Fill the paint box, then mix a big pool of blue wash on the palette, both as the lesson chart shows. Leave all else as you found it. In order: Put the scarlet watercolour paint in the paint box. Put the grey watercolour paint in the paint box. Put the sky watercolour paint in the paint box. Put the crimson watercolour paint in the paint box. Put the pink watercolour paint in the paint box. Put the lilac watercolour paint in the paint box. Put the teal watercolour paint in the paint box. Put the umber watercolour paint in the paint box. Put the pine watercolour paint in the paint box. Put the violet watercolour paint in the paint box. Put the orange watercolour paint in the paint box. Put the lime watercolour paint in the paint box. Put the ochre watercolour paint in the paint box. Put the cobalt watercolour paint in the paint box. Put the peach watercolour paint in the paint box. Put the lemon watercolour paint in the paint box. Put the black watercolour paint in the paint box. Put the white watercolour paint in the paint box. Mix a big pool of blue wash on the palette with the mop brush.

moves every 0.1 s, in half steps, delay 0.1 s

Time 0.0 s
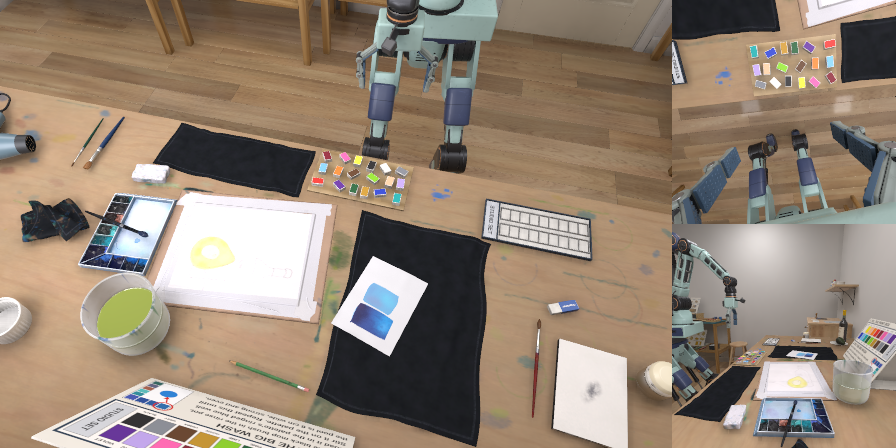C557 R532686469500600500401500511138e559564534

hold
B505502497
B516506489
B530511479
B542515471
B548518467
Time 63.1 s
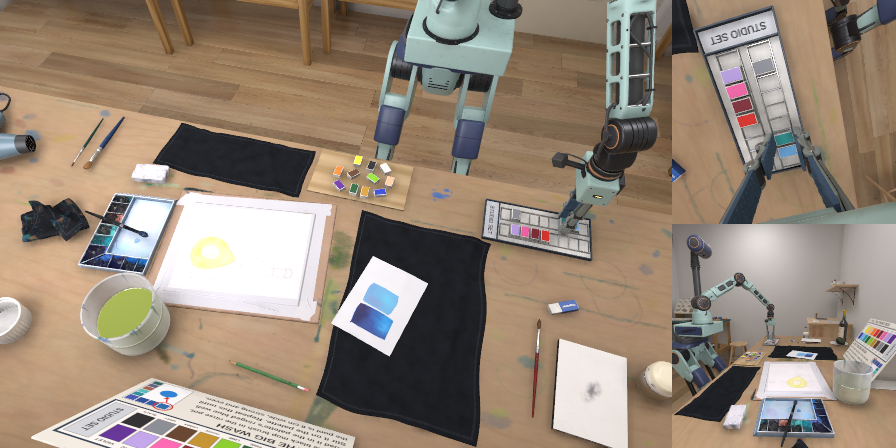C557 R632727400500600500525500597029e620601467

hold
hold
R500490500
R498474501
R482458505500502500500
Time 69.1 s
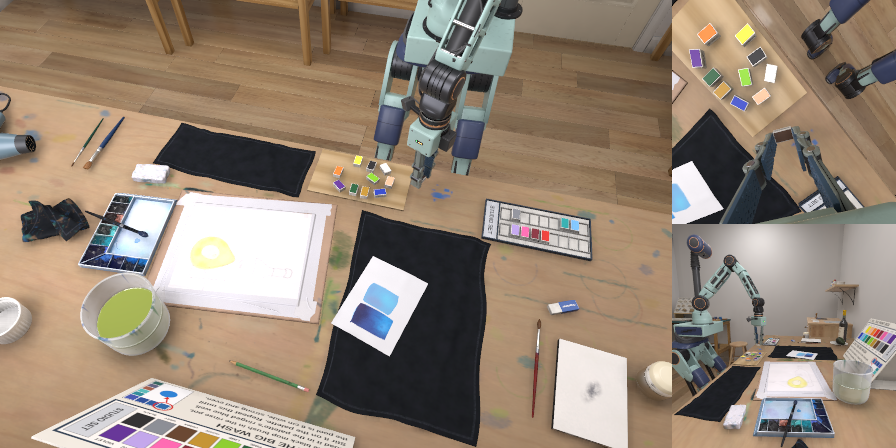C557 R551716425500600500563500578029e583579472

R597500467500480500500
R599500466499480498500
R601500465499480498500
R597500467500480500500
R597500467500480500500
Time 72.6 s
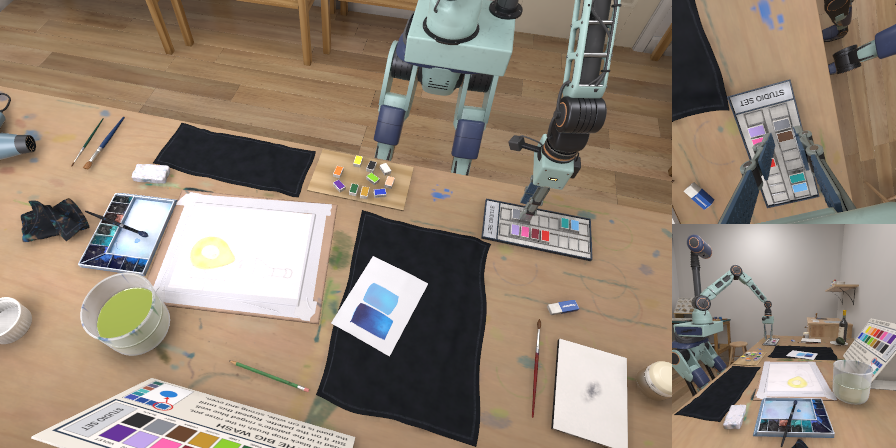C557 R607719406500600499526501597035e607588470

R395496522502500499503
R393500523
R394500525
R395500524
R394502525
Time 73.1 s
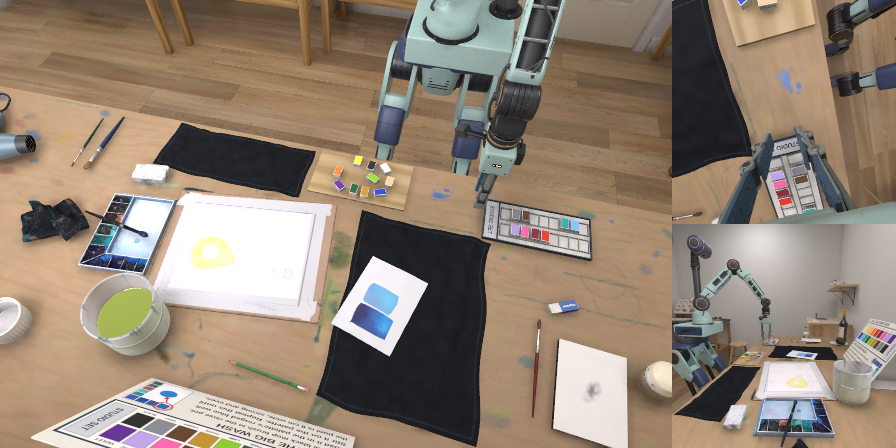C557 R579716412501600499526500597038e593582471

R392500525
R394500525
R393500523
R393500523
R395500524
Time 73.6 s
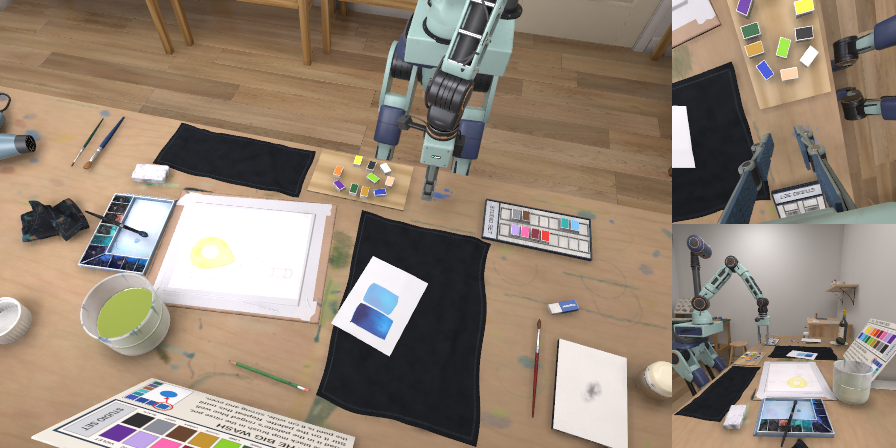C557 R549716419501600500526500597038e578581470

R393500523501498502500
R391500524
R395502524
R400506524
R421516517
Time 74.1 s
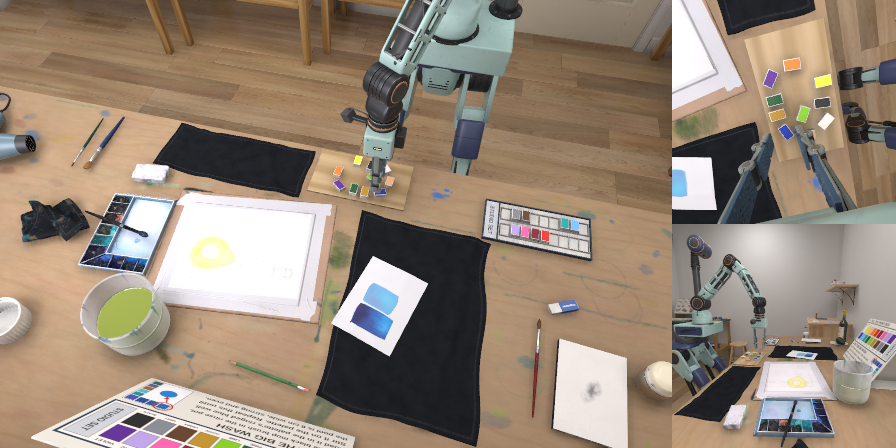C557 R519716425500600500525500597038e562583468

R455524509
R482522505
R495512503
hold
hold
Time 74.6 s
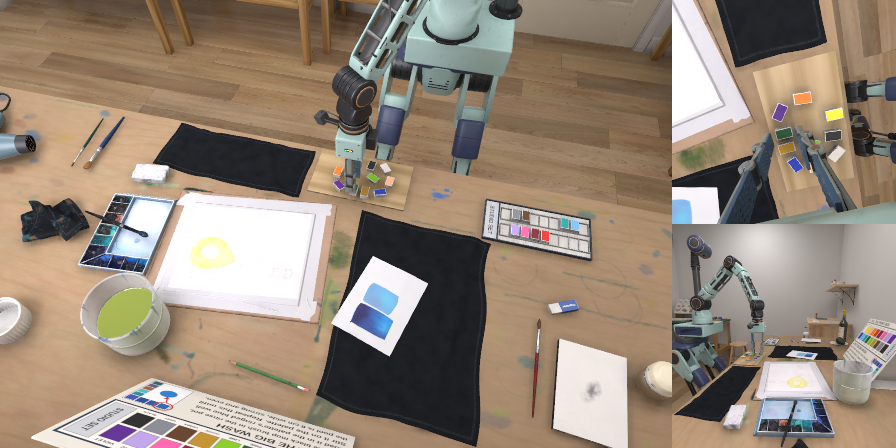C557 R507721428500600500525500597038e554587466

hold
R499508498
R499518498
R502522499
R502520499
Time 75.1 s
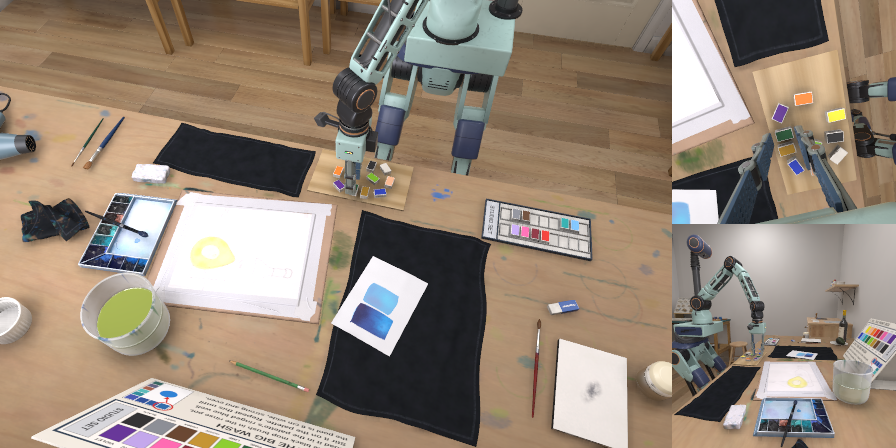C557 R507723428500600500525500597038e553588465

R500516500
R497510499
hold
R500502500
R500502500500502500481
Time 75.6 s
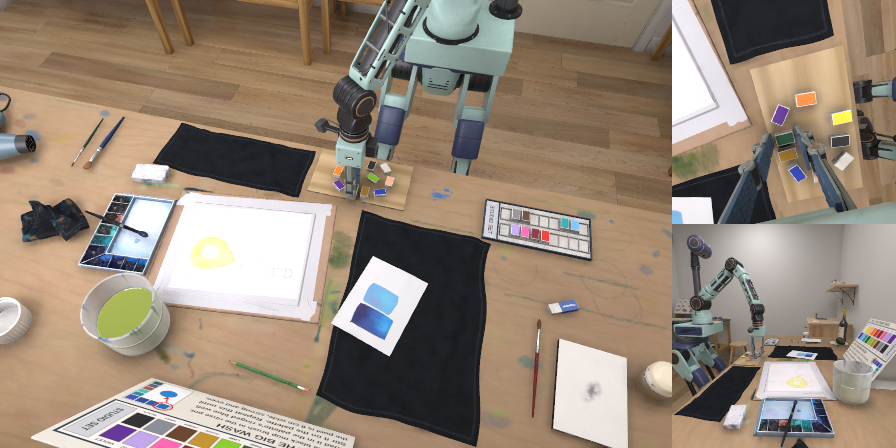C557 R507727428500600500525500597038e552590464

hold
hold
hold
R501498502
R501484502
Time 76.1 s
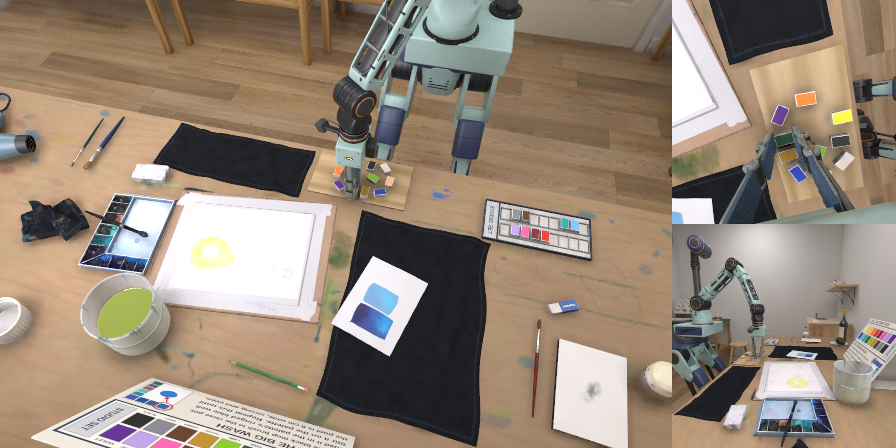C557 R507727428500600500526500597029e552590464

R506468499
R528454493
R556450487
R582466481
R594490477
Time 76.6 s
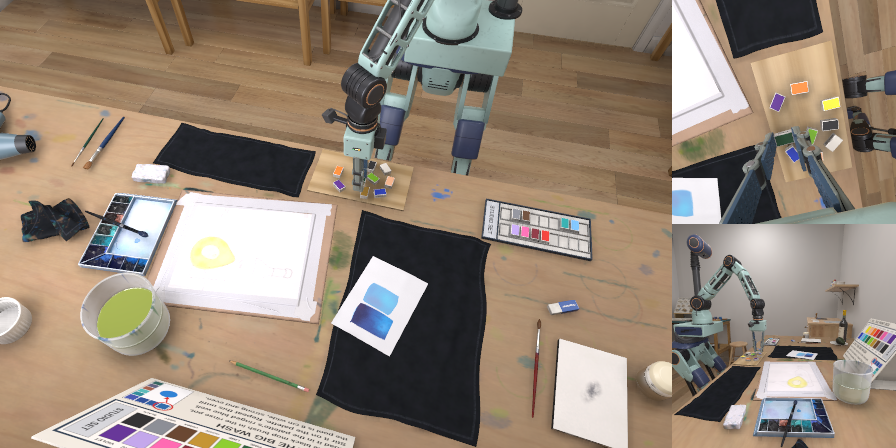C557 R514718427500600500526500597029e559584468

R600500476
R603500477
R602500475
R600500476
R602500475
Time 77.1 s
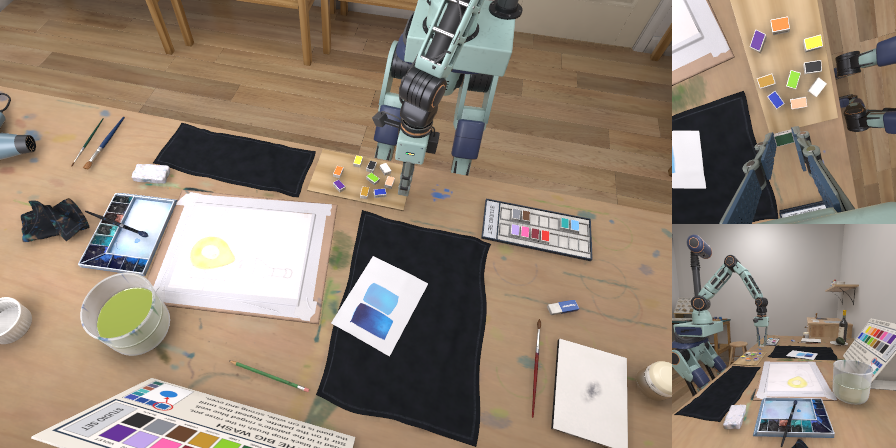C557 R541716420499600500526500597029e574581469

R602500475
R600502476
R601500478
R601500478
R602500475
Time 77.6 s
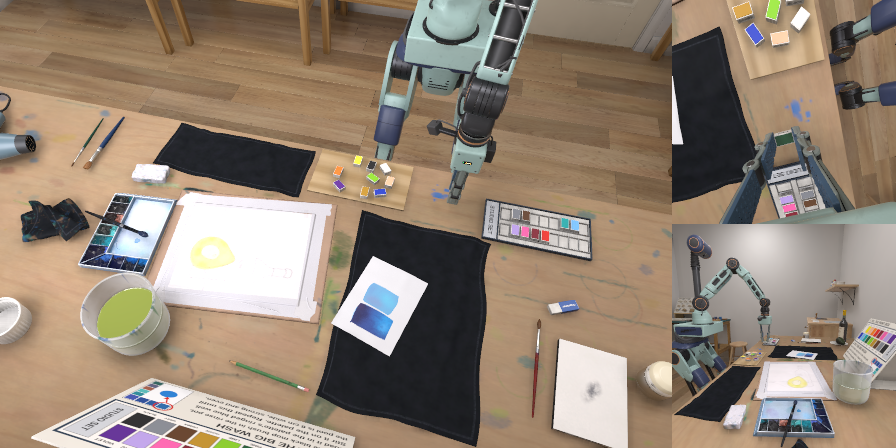C557 R569716414499600500526500597029e589582470

R602500475
R602500475
R600500476
R600500476
R603500477
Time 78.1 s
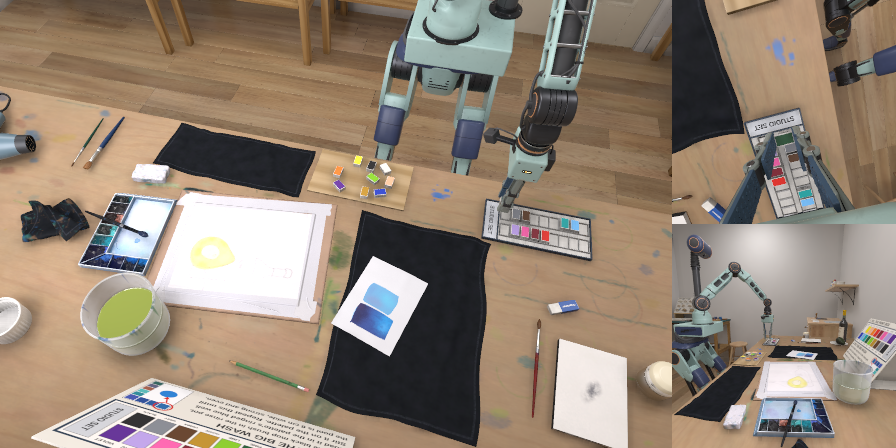C557 R598716407499600500526500597029e603586471

R601502478
R590512479
R580520480
R550528488
R522530495
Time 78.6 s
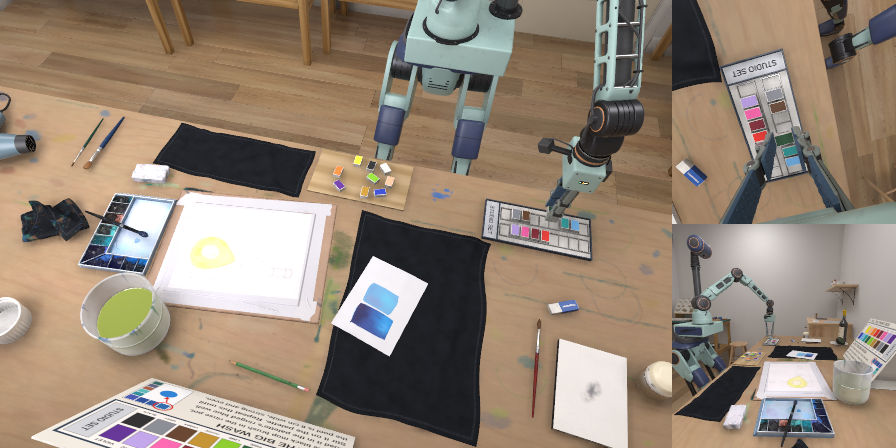C557 R624719401499600500526500597029e616594470

R506518499
R500504500
hold
hold
R500506500
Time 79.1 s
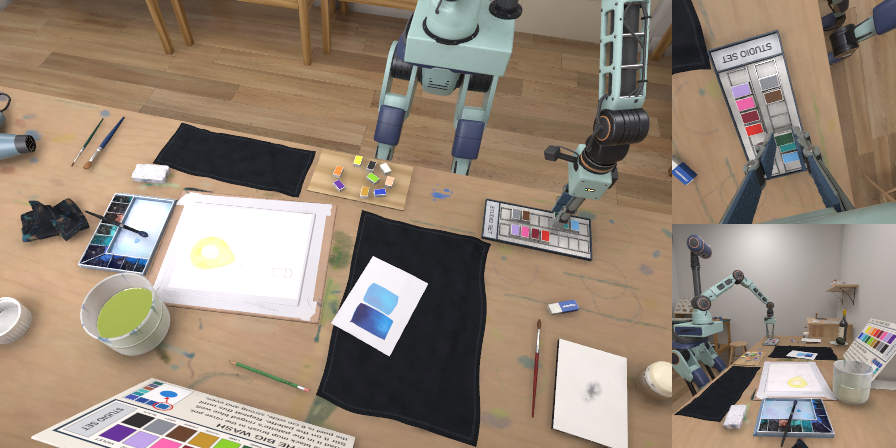C557 R627723401500600500526500597029e617597468

R498510501
R498514501498500501500
R498514501
R500512500
R501508497
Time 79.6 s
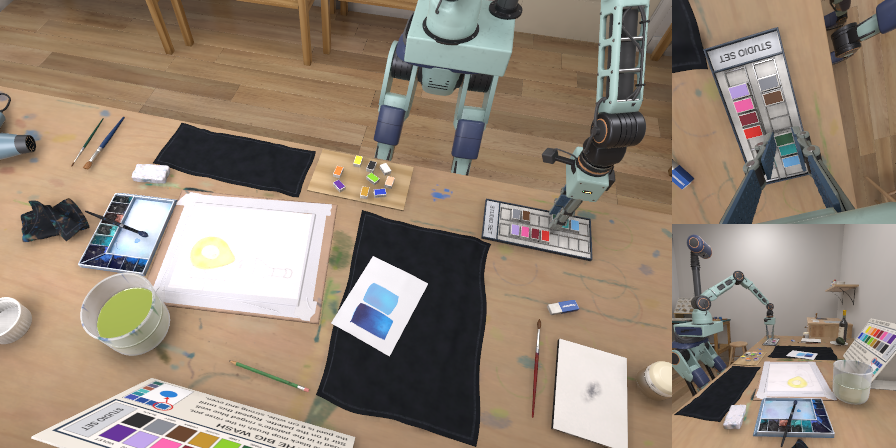C557 R627725401500600499526501597029e618598468

R499506498
R500504500
hold
hold
R500500500500500500510
R500500500500500500506
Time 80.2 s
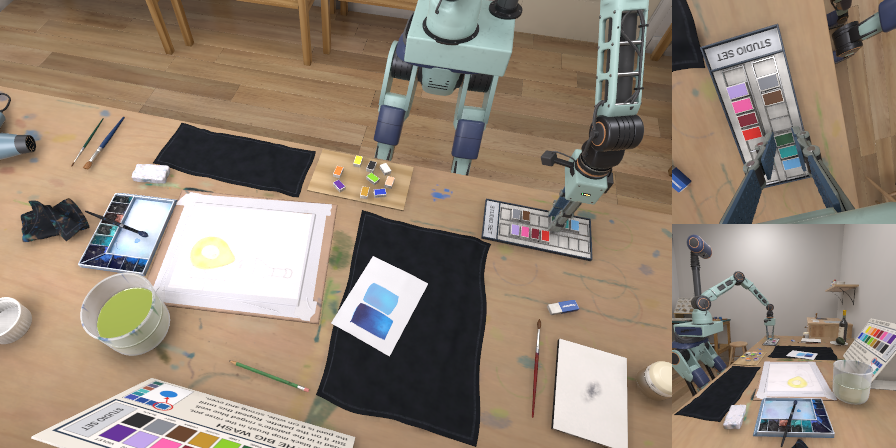C557 R627727401500600499526501597029e618599467

hold
hold
R500492500
R498478501
R486462503500498500500
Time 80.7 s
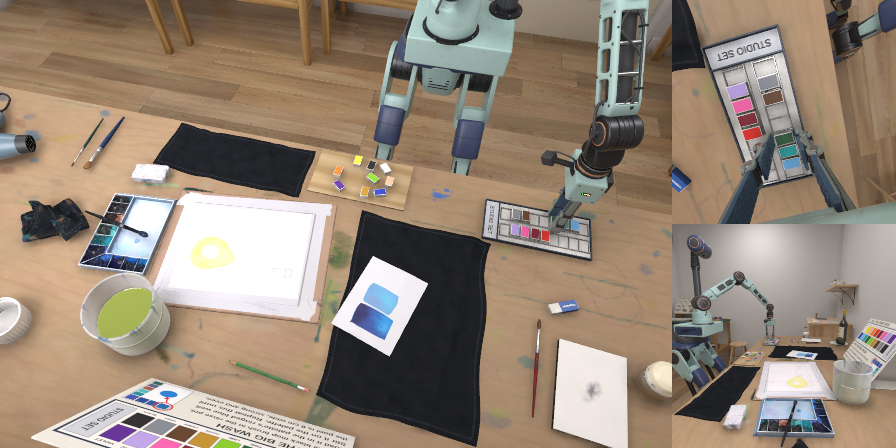C557 R627726401500600499526501597035e618599467

R466450508500496500500
R440456515500490500500
R418478519502482499500
R405496521502478499500
R400500524500478500500
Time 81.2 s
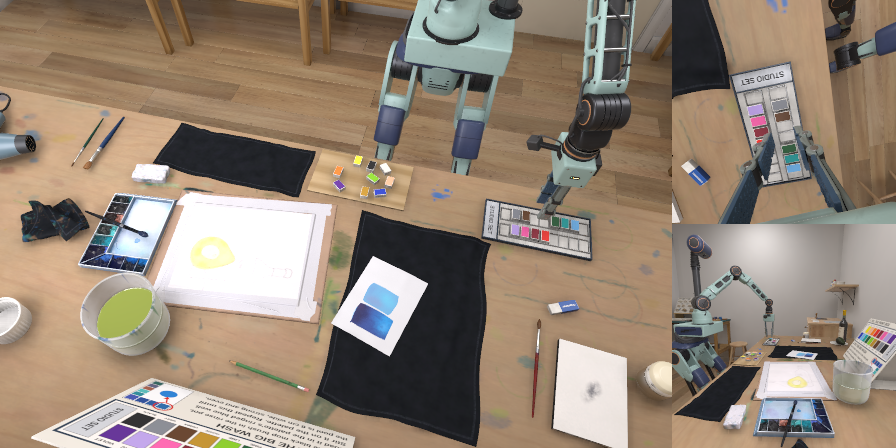C557 R614716404500600499518501598035e610589471

R399500526501480502503
R398500525501480502500
R399500522501480502500
R397500523500480500500
R400500524500480500500
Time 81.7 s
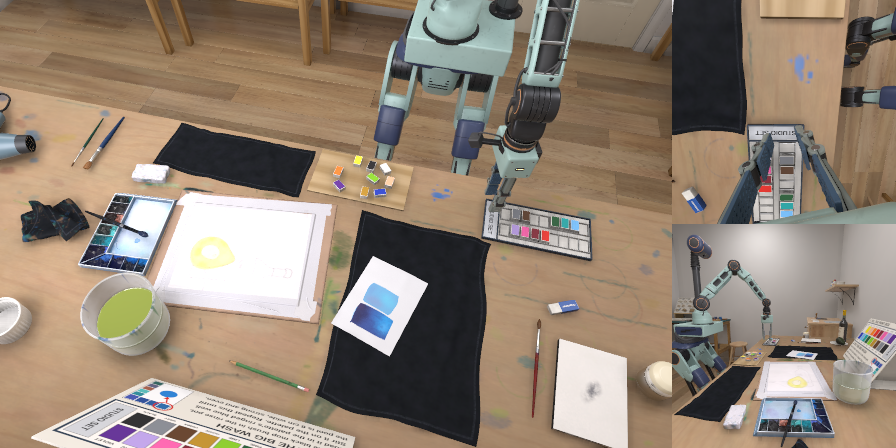C557 R586716410500600499498501600038e594583471

R400500524501478502500
R398500525501478502500
R398500525500480500500
R399498522500480500500
R399500522501480502500
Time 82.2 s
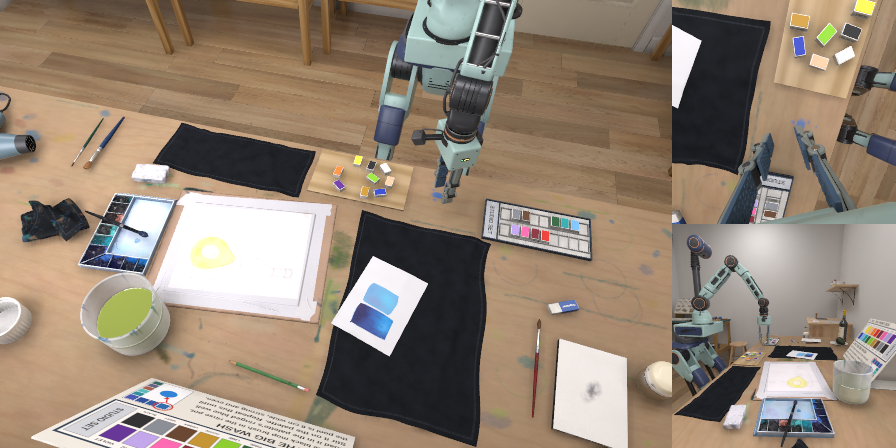C557 R558717417500600499477501597038e577580471

R398500525501480502500
R398500525500480500500
R400500524500480500500
R400500524501480502500
R400500524501480502500
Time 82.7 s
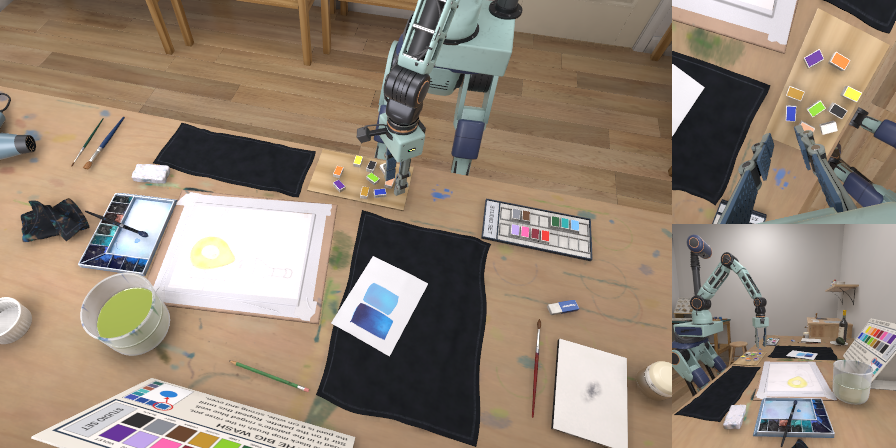C557 R529716423501600499459501591038e560580472

R397500523500480500500
R403504522500480500500
R418508519501482502500
R442514514499486503500
R464522509
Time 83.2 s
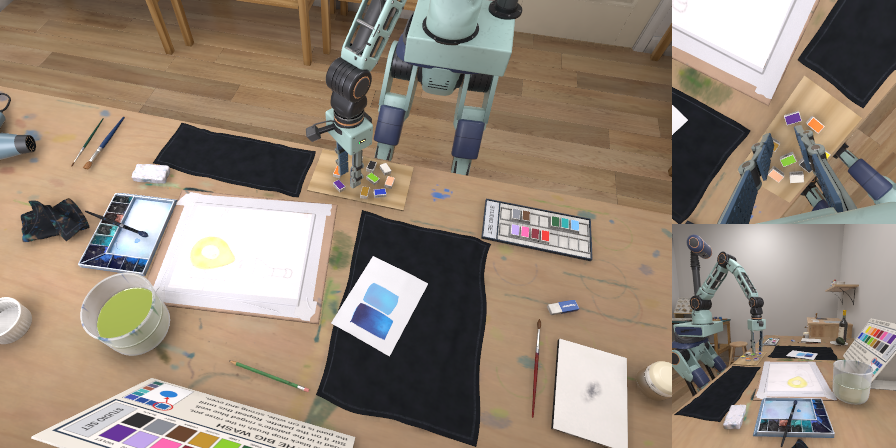C557 R503717429501600500442500581038e545584473

R484522504
R496512500
hold
hold
hold
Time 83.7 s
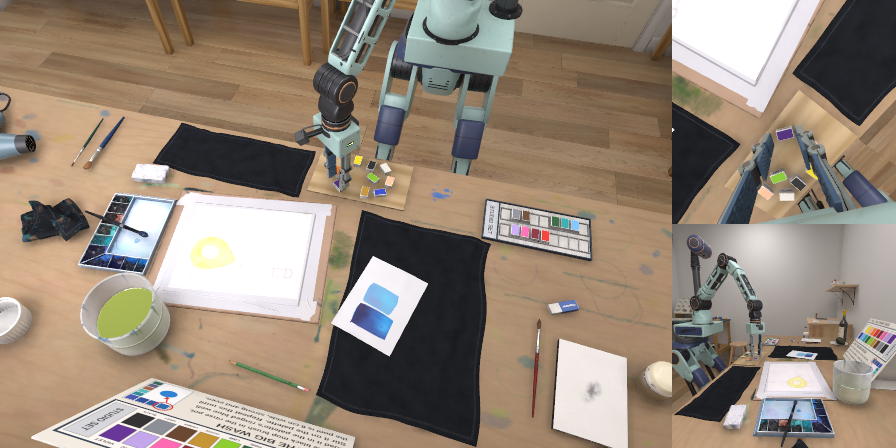C557 R498721431500600500440500580038e541587473

R502510499
R502518499
R499522498
R497520499
R500516500
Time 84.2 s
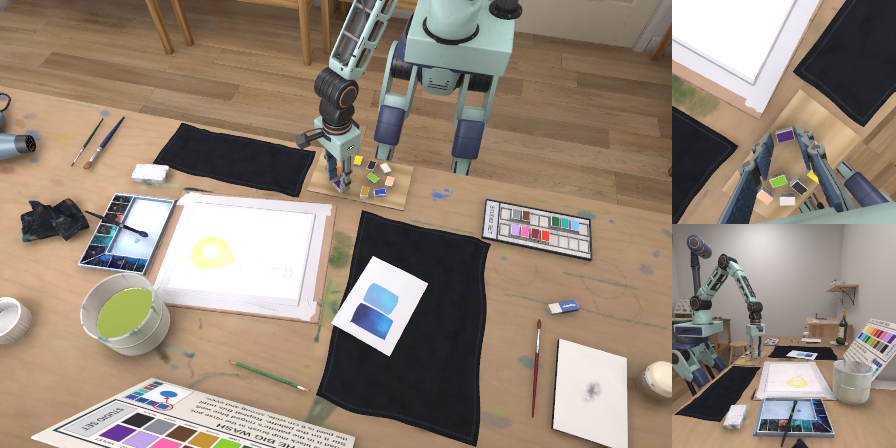C557 R498724430500600500440500580038e540588471

R500510500
hold
R500502500
R500500500500500500481
hold
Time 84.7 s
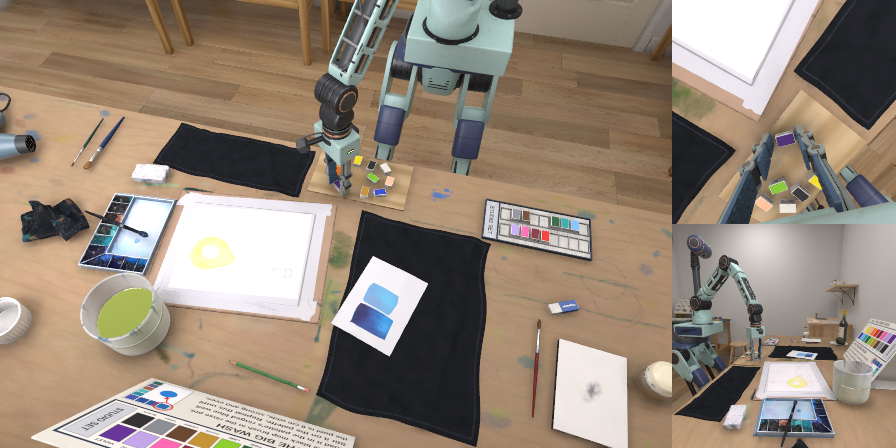C557 R498727430500600500440500580038e539590470

hold
hold
R500498500
R500486500
R504470500500502500500
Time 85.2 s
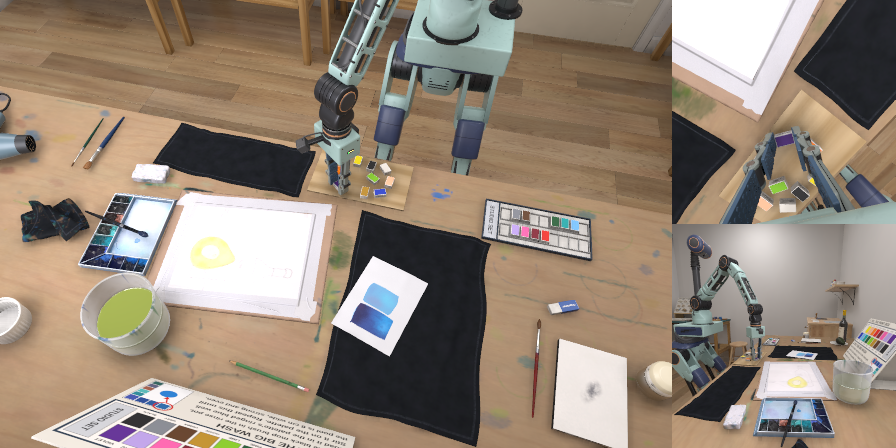C557 R498727430500600500440500580029e539590470

R521456494500504500500
R544452485502508499500
R566466476502516499500
R582488472502524499500
R591498467500526500500
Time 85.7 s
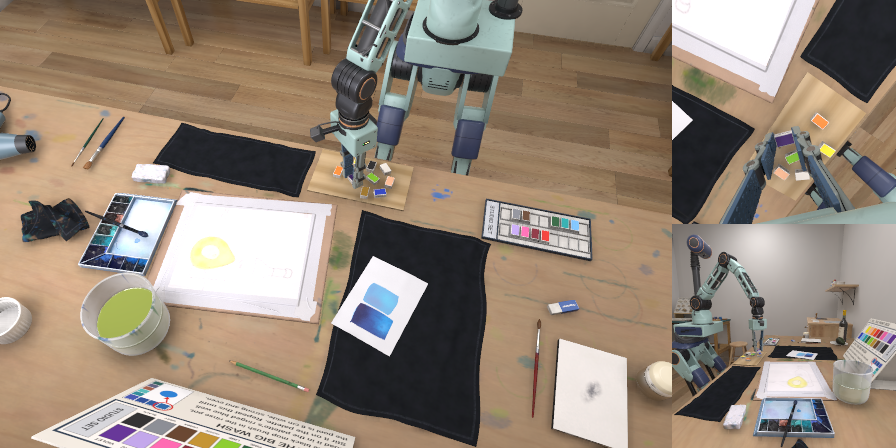C557 R509716427500600500448500585029e548583473

R596500467500526500500
R597500467500526500500
R597500467502526499500
R597500467501526497500
R597500467499526498500
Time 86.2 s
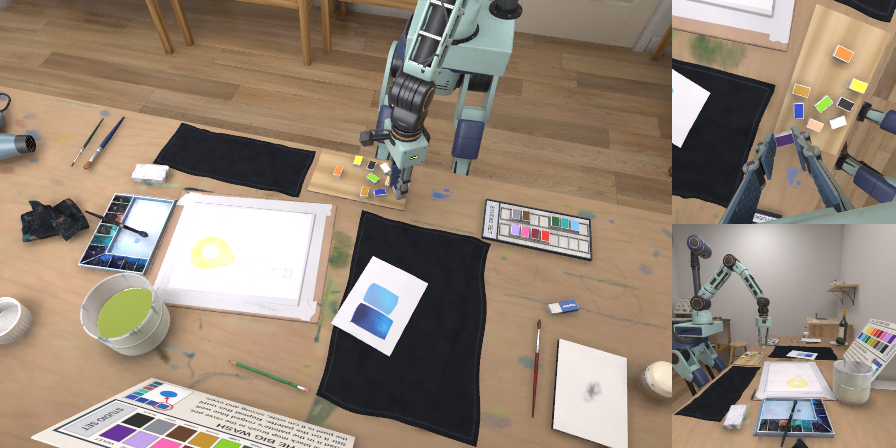C557 R536716417500600500471500596029e564582469

R596500467500526500500
R597500467500526500500
R599502466500526500500e567512491
R596502465500524500500
R597500467499524498500
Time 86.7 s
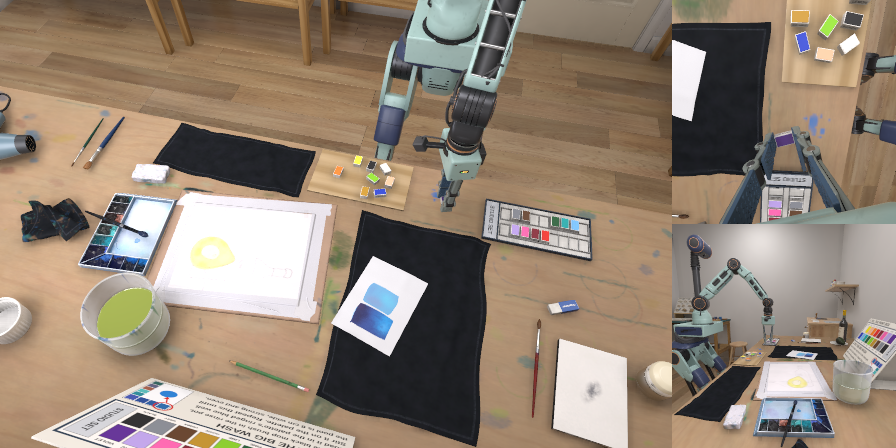C557 R563716408500600500496500600029e582584467

R596500467499526498500
R594500468500526500500
R589502468500526500500
R576510473499522498500
R559520479499516498500
